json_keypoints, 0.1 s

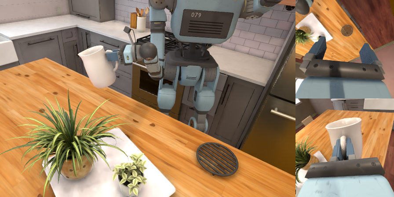R 481 -509 345, -5 -98 -20, -100 5 0, 12. L 502 -98 643, 0 0 -100, 0 100 0, 94. Camera 1304 -378 684, -83 5 -56, 1 100 7
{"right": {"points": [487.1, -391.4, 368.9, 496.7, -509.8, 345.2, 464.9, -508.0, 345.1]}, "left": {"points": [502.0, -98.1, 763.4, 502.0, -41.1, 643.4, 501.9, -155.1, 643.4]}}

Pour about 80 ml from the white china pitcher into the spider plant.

{"right": {"points": [517.1, -394.3, 410.4, 535.9, -509.0, 378.7, 516.0, -510.5, 378.7]}, "left": {"points": [501.5, -97.0, 763.7, 501.4, -40.0, 643.7, 501.3, -154.0, 643.8]}}
